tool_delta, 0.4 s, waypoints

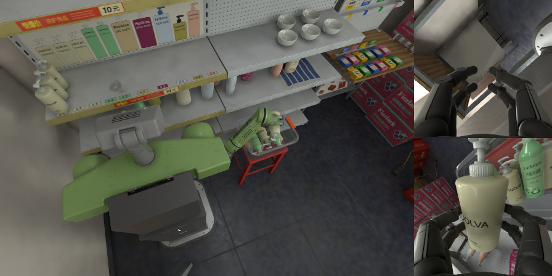R 407 1006 646, 51 79 34, -86 47 19, 65, tips 19 -40 146, 18 41 146, -18 41 146, -18 -40 146. L -391 1411 74, 20 19 -96, 65 71 27, 20, tips 18 18 146, 18 -18 147, -18 -18 147, -18 18 147. Base. Camera 1863, 0 88 47, 100 0 0

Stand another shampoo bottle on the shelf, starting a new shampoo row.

R482430444518487553486t500525495i500463490m500463490r500536490 L500500500500500500499t500500500i500501500m500500500r500500500 B500500500
